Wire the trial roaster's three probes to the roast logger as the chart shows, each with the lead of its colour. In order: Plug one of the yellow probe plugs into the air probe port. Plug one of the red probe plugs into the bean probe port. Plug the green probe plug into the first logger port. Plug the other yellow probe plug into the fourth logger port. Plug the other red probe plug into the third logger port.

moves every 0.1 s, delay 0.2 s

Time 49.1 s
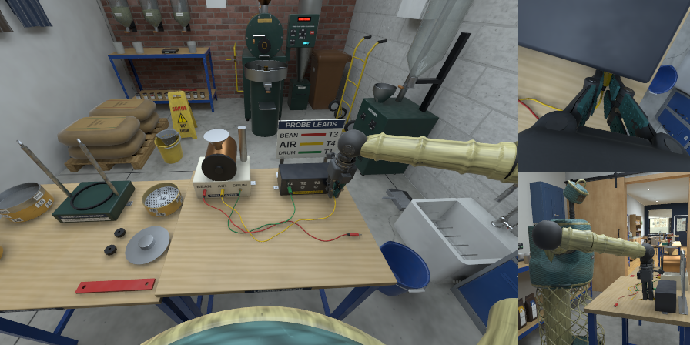C541 R572646390500600506600500506013e662563312

hold
hold
R500500500
hold
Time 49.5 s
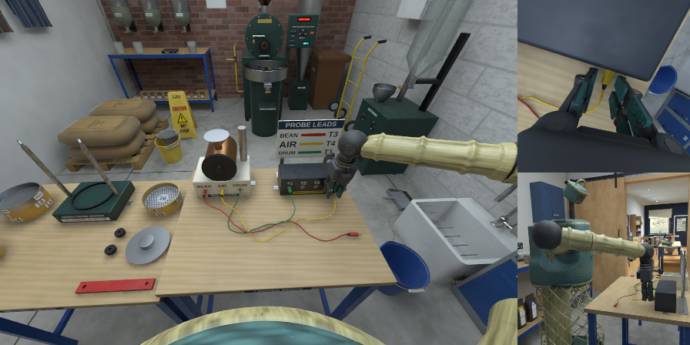C541 R572646390500600506600500507032e662563312

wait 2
R500492495
R500485490500502500503
R501483484500508500500
R501485481500514499505
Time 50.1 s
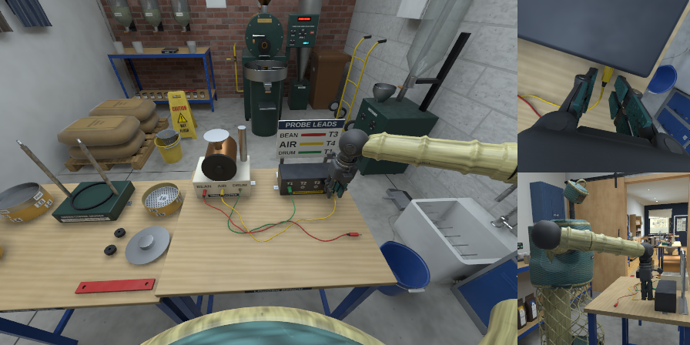C541 R572643388500600506600500506032e663562310

R502491480500521499500
R502496480500525500503
R502498478499527500500
R502499478499527500503e507506489
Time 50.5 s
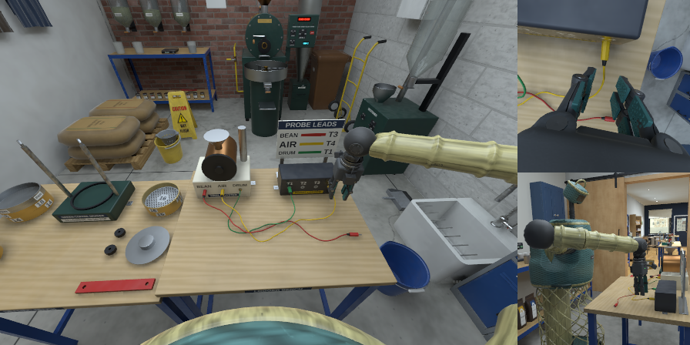C541 R573638379502600506597500477040e667562304

R502501477500526500500
R503503475500526500500
R503503476500527500500
R503503478500527500500
